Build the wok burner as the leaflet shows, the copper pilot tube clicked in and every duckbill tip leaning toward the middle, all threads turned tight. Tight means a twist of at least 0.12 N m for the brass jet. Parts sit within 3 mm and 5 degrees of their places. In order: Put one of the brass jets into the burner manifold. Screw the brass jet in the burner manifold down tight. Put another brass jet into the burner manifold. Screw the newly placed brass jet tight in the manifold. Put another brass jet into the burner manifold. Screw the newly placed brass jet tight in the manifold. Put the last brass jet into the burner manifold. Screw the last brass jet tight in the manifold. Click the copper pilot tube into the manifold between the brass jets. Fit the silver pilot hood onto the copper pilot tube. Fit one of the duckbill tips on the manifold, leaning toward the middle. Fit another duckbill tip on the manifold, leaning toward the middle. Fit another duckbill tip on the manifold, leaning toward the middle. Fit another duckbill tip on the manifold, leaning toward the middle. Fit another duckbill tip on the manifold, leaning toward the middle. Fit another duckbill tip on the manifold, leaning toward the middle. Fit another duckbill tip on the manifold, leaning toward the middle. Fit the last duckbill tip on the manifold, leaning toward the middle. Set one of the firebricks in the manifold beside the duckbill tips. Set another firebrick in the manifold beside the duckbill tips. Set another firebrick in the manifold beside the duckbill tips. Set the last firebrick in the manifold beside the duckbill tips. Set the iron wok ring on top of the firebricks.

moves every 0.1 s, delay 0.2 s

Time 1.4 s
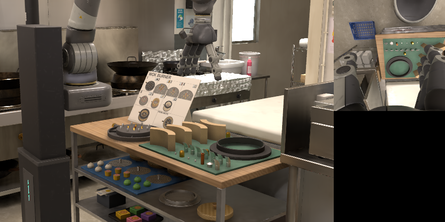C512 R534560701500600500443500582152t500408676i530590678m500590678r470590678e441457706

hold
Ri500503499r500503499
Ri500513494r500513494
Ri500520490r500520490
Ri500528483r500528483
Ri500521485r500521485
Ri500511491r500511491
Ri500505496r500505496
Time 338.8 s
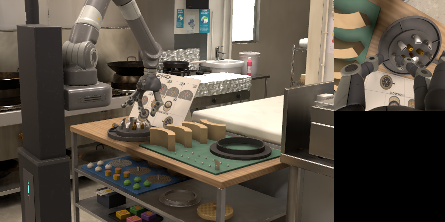C512 R482624820495600503415494553026t500474676i530622659m500523678r470625657e439475783

R532502445500520500500
R532502446499520500500
R532502446499519499500
R532503446499519499500
R532503445500519500500e523503486
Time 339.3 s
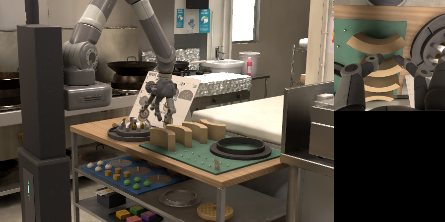C512 R500625790496600505441494581026t500474676i530622659m500523678r470625657e451472773

R532502445500519500500
R532502446499519500500
R532502446499519500500
R532502446499519500500e525509486
R532502446500520499500e525511487
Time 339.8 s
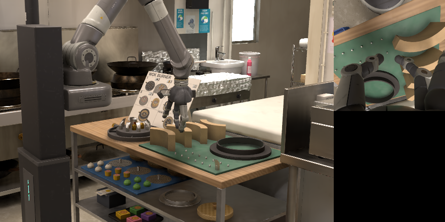C512 R517626760498600505474494596026t500474676i530622659m500523678r470625657e464474764

R532502446500520499500
R532502446499519500500
R532503445499519500500
R532505447500519499500e527520483
R530511449500518499500e529524484
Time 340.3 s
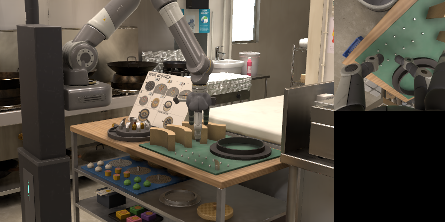C512 R535627730500600505511495599026t500474676i530622659m500523678r470625657e479480755

R527518454500516499500e530527483
R518522469499511499500
R508522486499505499500
R502514497
hold
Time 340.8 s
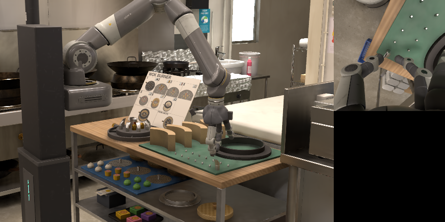C512 R549636707501600505538495592026t500474676i530622659m500523678r470625657e494493747

R500500500500500500500
hold
hold
R499500501
hold
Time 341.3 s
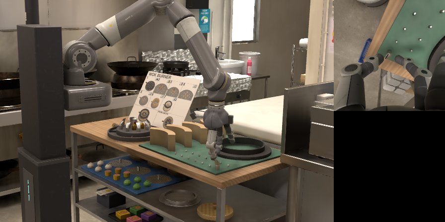C512 R549638707502600505539495592026t500474676i530622659m500523678r470625657e496496746

R500505501
R500514501500499500500
R500520500
R501521500
R503517500
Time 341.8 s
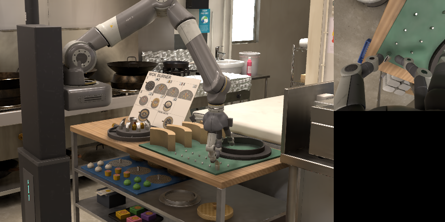C512 R549642707501600505538495592026t500474676i530622659m500523678r470625657e498498745

R507511499
R507506499
hold
R500501500t500504500i500503497m500495500
hold
